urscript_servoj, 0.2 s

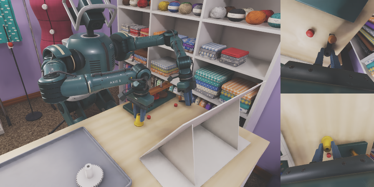R joints 98 32 -91 95 97 -92 -23, 472 -116 38, 0 0 -100, -100 6 0, 26. L joints 107 35 -110 90 89 -67 -128, 577 171 21, 33 -3 -94, 5 100 -1, 21. Torso joints 279. Base. Camera 843 -605 520, -52 69 -51, 78 62 4
servoj([1.7060, 0.5587, -1.5876, 1.6657, 1.6934, -1.6108, -0.3990]) # right
rq_move(196) # right
servoj([1.8667, 0.6173, -1.9277, 1.5638, 1.5524, -1.1652, -2.2310]) # left
rq_move(207) # left
set_torso([0.279])
set_base([0.000, 0.000, 0.0000])

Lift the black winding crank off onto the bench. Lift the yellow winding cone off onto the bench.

servoj([1.7036, 0.5588, -1.5892, 1.6662, 1.6912, -1.6083, -0.3990]) # right
rq_move(254) # right
servoj([1.8618, 0.6196, -1.9284, 1.5646, 1.5510, -1.1584, -2.2281]) # left
rq_move(255) # left
set_base([0.000, 0.000, -0.0004])
